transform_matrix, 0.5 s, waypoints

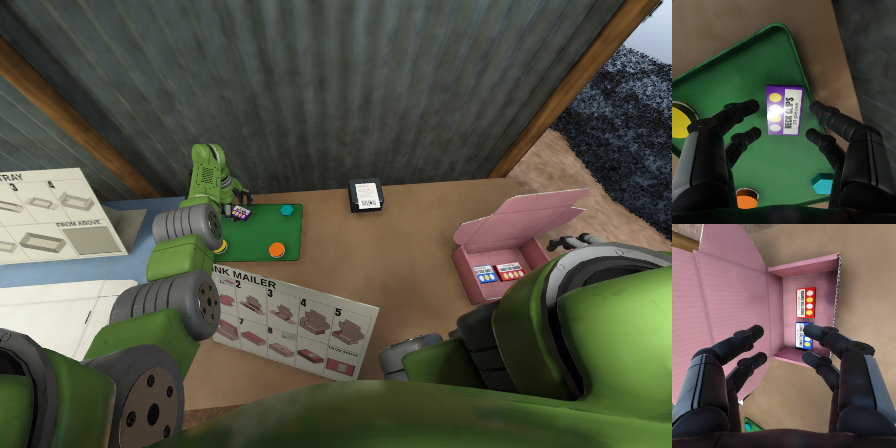R 248 -576 245, 47 -17 -87, -88 0 -47, 43, tips 18 -30 146, 18 30 147, -18 30 147, -18 -29 147. L 661 281 38, 0 0 -100, 84 -54 0, 55, tips 19 35 146, 18 -35 146, -18 -36 146, -18 36 146. Base. Camera 102 -10 774, 52 -7 -85, -14 -99 0
right matrix: -0.084 -0.881 0.466 0.248 -0.985 0.002 -0.174 -0.576 0.153 -0.473 -0.868 0.245; gripper: 0.043; thumb: 0.018 -0.030 0.146; index: 0.018 0.030 0.147; middle: -0.018 0.030 0.147; ring: -0.018 -0.029 0.147
left matrix: 0.537 0.844 -0.005 0.661 0.844 -0.537 0.001 0.281 -0.002 -0.005 -1.000 0.038; gripper: 0.055; thumb: 0.019 0.035 0.146; index: 0.018 -0.035 0.146; middle: -0.018 -0.036 0.146; ring: -0.018 0.036 0.146
base: 0.000 0.000 0.000

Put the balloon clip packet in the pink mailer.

right matrix: -0.084 -0.881 0.466 0.246 -0.985 0.003 -0.173 -0.577 0.151 -0.474 -0.868 0.245; gripper: 0.044; thumb: 0.019 -0.030 0.147; index: 0.018 0.030 0.146; ring: -0.018 -0.030 0.146
left matrix: 0.537 0.844 0.003 0.661 0.844 -0.537 0.002 0.280 0.003 0.002 -1.000 0.021; gripper: 0.048; thumb: 0.018 0.032 0.147; index: 0.018 -0.032 0.147; middle: -0.018 -0.033 0.147; ring: -0.018 0.032 0.147
